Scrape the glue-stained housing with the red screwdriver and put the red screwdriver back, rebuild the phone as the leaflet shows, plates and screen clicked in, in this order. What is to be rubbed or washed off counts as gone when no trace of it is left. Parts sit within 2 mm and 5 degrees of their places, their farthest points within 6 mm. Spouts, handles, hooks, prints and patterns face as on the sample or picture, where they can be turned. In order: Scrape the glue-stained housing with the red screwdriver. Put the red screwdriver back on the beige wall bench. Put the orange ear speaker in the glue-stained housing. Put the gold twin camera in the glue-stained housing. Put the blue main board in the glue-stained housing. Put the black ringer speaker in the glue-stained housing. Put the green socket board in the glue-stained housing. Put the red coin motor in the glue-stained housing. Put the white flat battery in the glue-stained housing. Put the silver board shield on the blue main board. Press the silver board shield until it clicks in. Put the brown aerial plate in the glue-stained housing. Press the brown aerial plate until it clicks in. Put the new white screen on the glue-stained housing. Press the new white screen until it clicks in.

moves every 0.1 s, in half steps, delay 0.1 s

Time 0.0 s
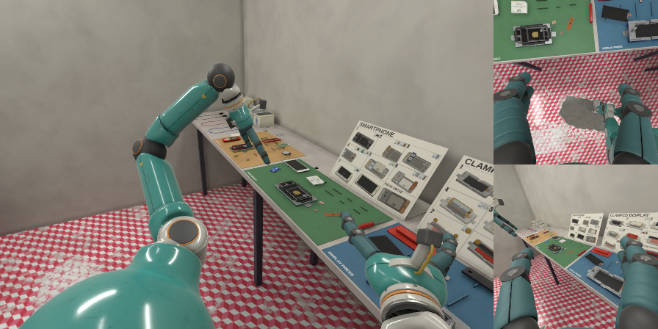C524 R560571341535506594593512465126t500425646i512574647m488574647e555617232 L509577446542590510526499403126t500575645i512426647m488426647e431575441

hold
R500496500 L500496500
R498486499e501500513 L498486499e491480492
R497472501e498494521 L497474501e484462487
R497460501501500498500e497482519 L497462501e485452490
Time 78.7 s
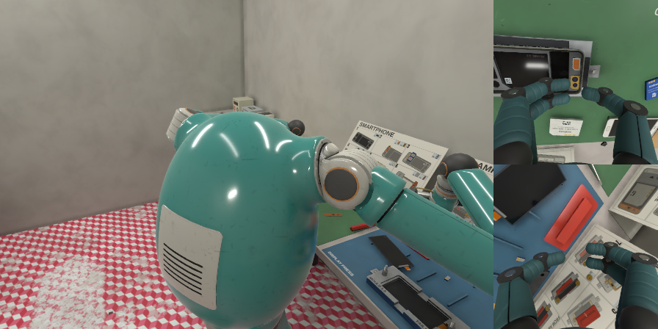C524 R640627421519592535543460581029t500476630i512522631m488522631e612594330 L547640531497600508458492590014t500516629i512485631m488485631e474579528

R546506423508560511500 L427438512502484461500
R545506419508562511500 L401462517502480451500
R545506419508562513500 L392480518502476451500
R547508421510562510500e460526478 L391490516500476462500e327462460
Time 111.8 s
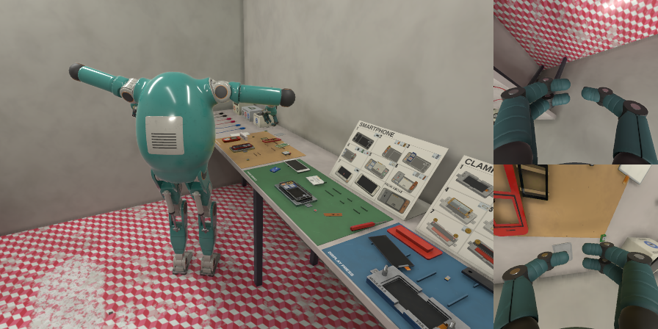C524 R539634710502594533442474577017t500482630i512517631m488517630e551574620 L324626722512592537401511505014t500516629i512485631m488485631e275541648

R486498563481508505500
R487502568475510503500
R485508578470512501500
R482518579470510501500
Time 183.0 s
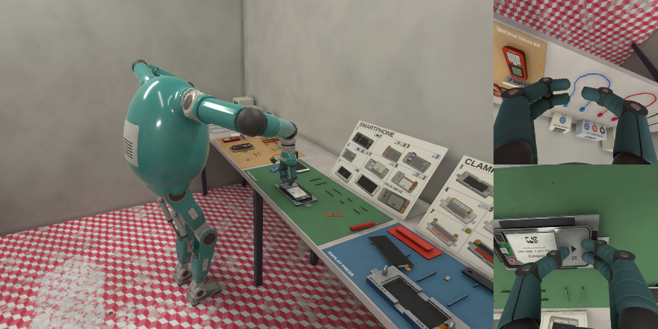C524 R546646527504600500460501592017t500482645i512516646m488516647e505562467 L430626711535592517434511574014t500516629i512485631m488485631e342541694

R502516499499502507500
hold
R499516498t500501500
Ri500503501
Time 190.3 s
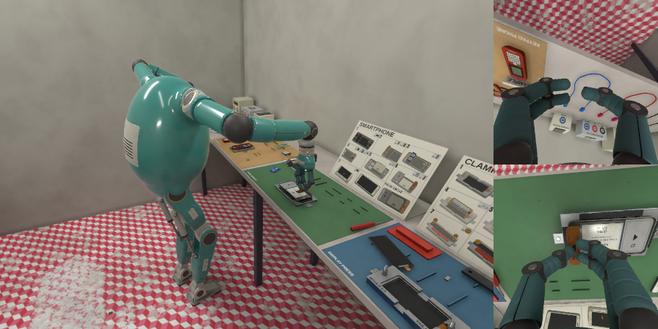C524 R558639500502600500460501592002t500489645i512508647m488508647e495565460 L430626711535592517434511574014t500516629i512485631m488485631e342541694

R502508499500500500500
R500502500
hold
hold
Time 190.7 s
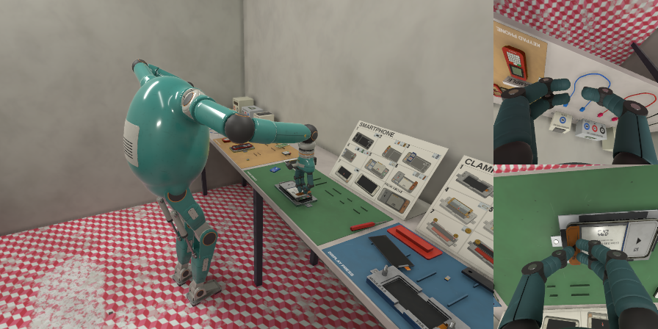C524 R558641500502600500460501592002t500489645i512508647m488508647e496565460 L430626711535592517434511574014t500516629i512485631m488485631e342541694

R500502500498500501500
R501508502496500500500
R504514505495500498500
R502520505494500496500
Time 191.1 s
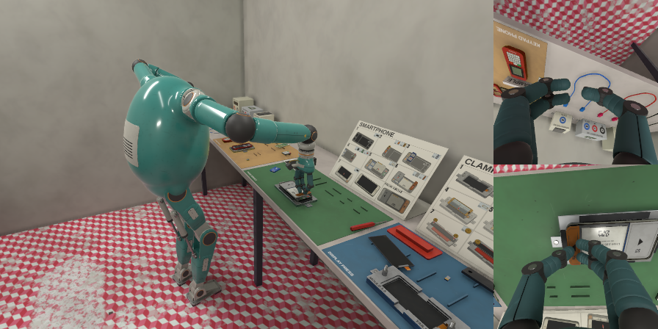C524 R558643500502600497460503592002t500489645i512508647m488508647e497565461 L430626711535592517434511574014t500516629i512485631m488485631e342541694

R502518504
R500514500e506494504
Re506492504
hold
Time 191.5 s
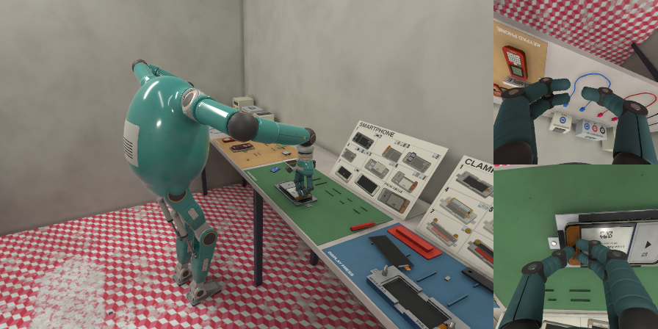C524 R559646501503600495460505591002t500489645i512508647m488508647e498564462 L430626711535592517434511574014t500516629i512485631m488485631e342541694

hold
hold
Rm500496498
Rt500504498i500498498m500497498
Rt500501499i500501499m500501499
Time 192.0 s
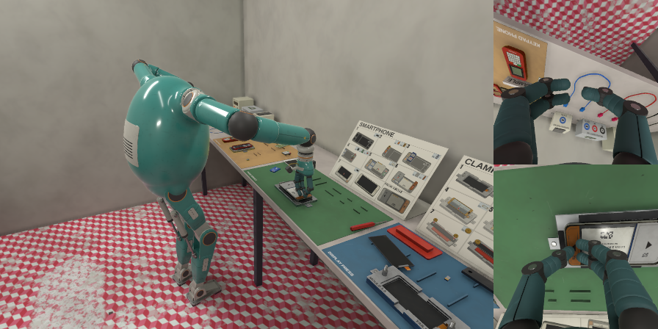C524 R559646501503600496460505591002t500489645i512508647m488508647e498564462 L430626711535592517434511574014t500516629i512485631m488485631e342541694

Rt500498500i500503500m500503500
Rt500497500i500503500m500504500
Rt500497501
hold
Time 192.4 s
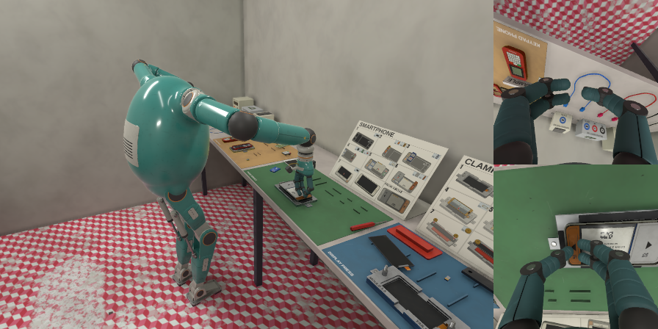C524 R559646501503600496460505591007t500487645i512511646m488512646e498564462 L430626711535592517434511574014t500516629i512485631m488485631e342541694

hold
R500498500497498499500
R501494497492500497500
R502494495484500494500
R503496492479500492500
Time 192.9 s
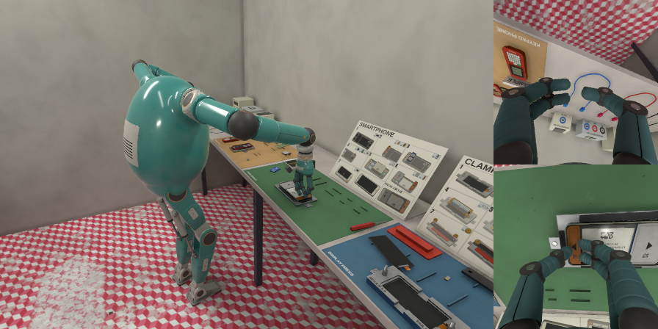C524 R559645500506599490460512591009t500486646i512512646m488513646e499562463 L430626711535592517434511574014t500516629i512485631m488485631e342541694

R502504490478500490500
R502512490481500491500
R502514495489500494500
R499514498m500500501
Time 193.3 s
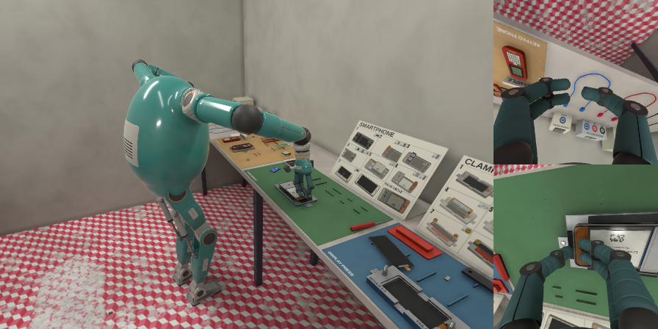C524 R559646498511597477461525588008t500486646i512511646m488512646e503558465 L430626711535592517434511574014t500516629i512485631m488485631e342541694

Ri500501501
Ri500503502
R502510495m500503502
Ri500505503
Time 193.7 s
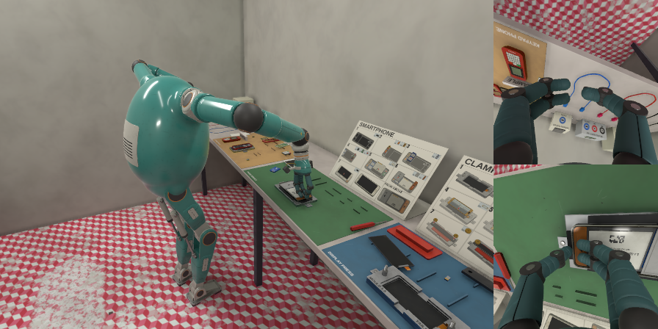C524 R559646499512597477461526588006t500486646i512509645m488510645e503558466 L430626711535592517434511574014t500516629i512485631m488485631e342542694

Rm500504503
Ri500506503
R501504493m500505503
R501494493i500507503
R501472497t500492500i500515502m500514502
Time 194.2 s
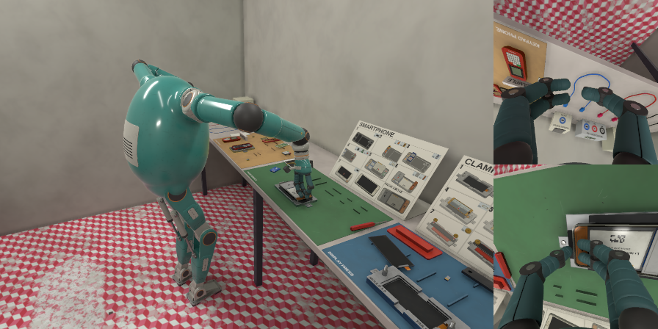C524 R560645498512596477461526588009t500486646i512513647m488513647e502558465 L430626711535592517434511574014t500516629i512485631m488485631e342542694

R499440503502502499500t500484500i500524500m500523500
R501430522512512492500t500477500i500523499m500523499
R502450552529528482500t500479499i500517498m500518498
R506474576542540477500
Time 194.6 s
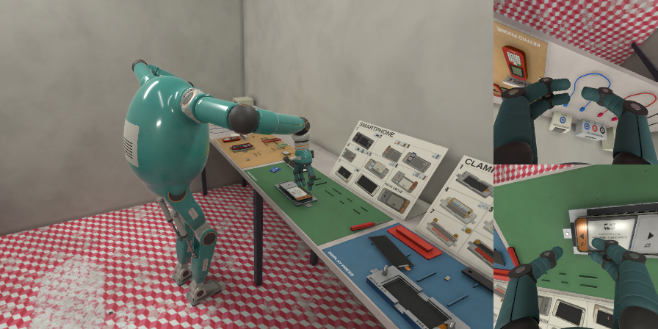C524 R560634504516598485471519594055t500465646i512537647m488536647e497561461 L430626711535592517434511574014t500516629i512485631m488485631e342541694

R507490584547544479500m500504499
R507500589549544482500t500498500
R506502596549546487500
R506502600547550496500
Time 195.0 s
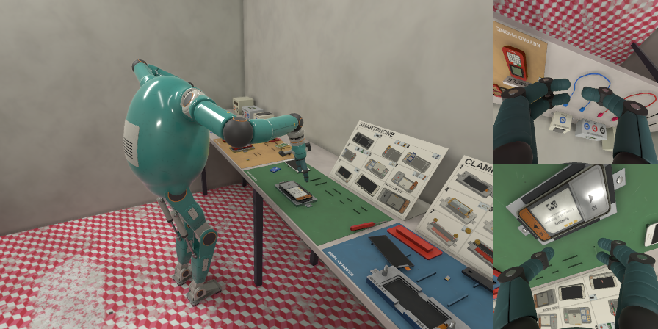C524 R561632526530594516509481598065t500458645i512541646m488540646e495571460 L430626711535592517434511574014t500516629i512485631m488485631e342541694

R509502608542552505500
R511502607534552513500
R509500597522548519500e568490548
R507500589514542522500e571484556
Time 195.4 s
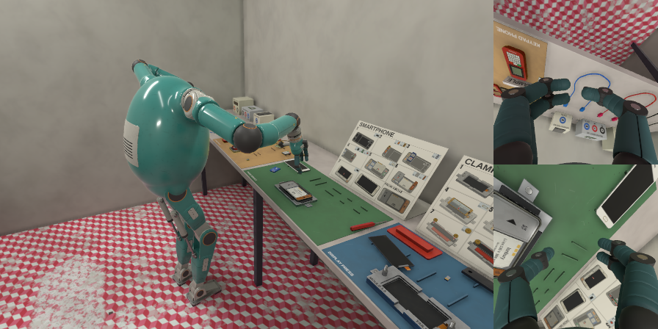C524 R563632546528593525542464583065t500458645i512541646m488540646e506574468 L430626711535592517434511574014t500516629i512485631m488485631e342541694

R508498580505538522500e570494563
R505500570499536522500e563520566
R507498565496534521500
R506500572493534523500
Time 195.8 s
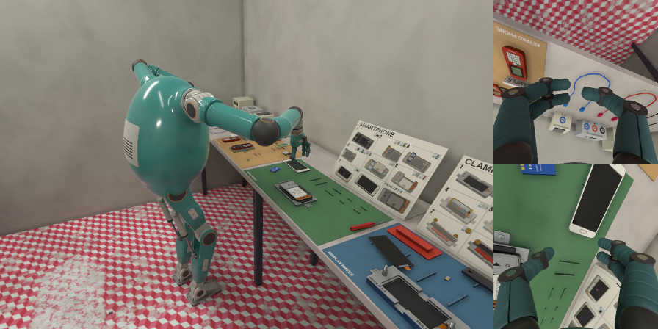C524 R565632562518597518572475565065t500458645i512541646m488540646e520577483 L430626711535592517434511574014t500516629i512485631m488485631e342541694

R508500580487538524500
R508506586483542525500
R508522580482540523500
R505538564484532518500
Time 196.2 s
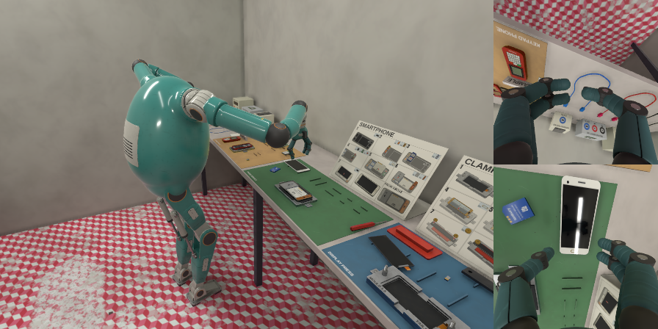C524 R566636579503600503591496542065t500458645i512541646m488540646e531587508 L430626711535592517434511574014t500516629i512485631m488485631e342541694

R501538537489518509500
R500530511
R500516500
hold
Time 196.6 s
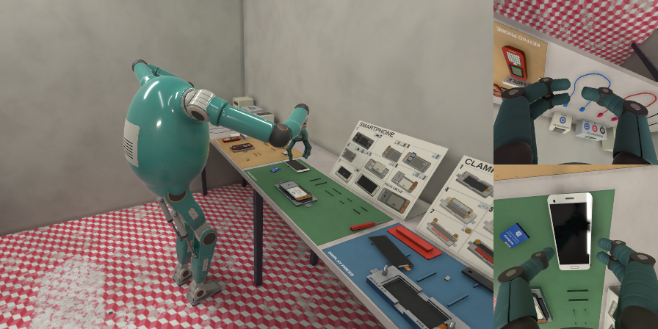C524 R566641582500600500593500538065t500458645i512541646m488540646e532591516 L430626711535592517434511574014t500516629i512485631m488485631e342541694

R500500500
hold
hold
R500504500
R498508501502500499500
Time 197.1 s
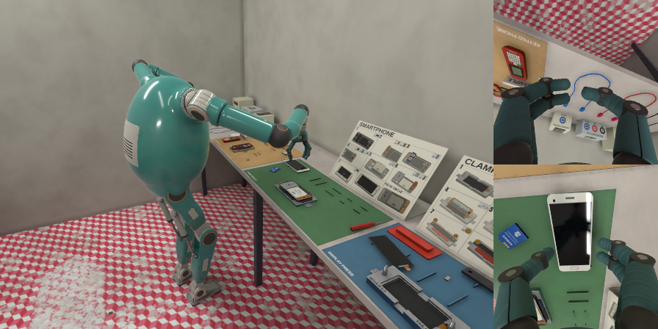C524 R566642582500600500593500538065t500458645i512541646m488540646e532591516 L430626711535592517434511574014t500516629i512485631m488485631e342541694

R494516501
R492522501502500499500
R494528501502500499500
R496526500
